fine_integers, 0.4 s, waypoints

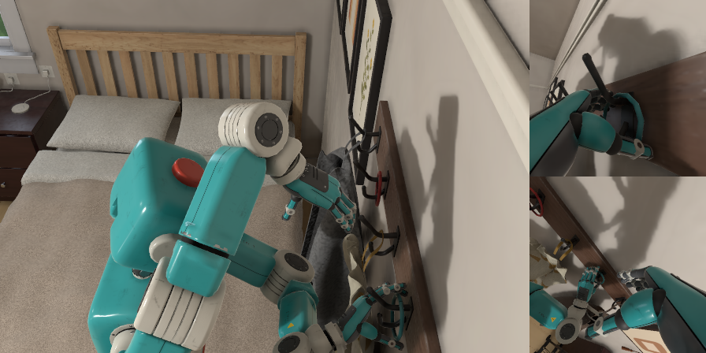R 255 0 1842, 0 0 -100, 100 0 0, 63, tips 10 -8 81, 14 69 82, 3 70 83, -8 70 80, -19 69 68. L 390 -24 1658, 99 0 -13, -9 -72 -69, 63, tips 14 7 82, 14 -79 76, 3 -67 83, -8 -69 80, -18 -75 63. Camera 218 -456 2312, -5 75 -66, 100 6 0
25518,8,184166,-22190,-22204,41,6340,982,-761,8133,1394,6941,8211,259,6984,8273,-829,7005,8029,-1858,6864,6762,38967,-2379,165828,-19011,7655,-16672,6340,1381,698,8156,1389,-7917,7614,283,-6703,8298,-840,-6894,7986,-1819,-7520,6274

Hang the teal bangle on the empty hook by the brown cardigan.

25687,130,184194,-22185,-22203,49,6340,982,-761,8133,1394,6941,8211,259,6984,8273,-830,7005,8029,-1858,6864,6762,36504,-2100,166849,-18829,8045,-17044,6340,990,1456,7803,1391,-7559,7889,291,-7686,7903,-845,-7685,7646,-1871,-7680,6116
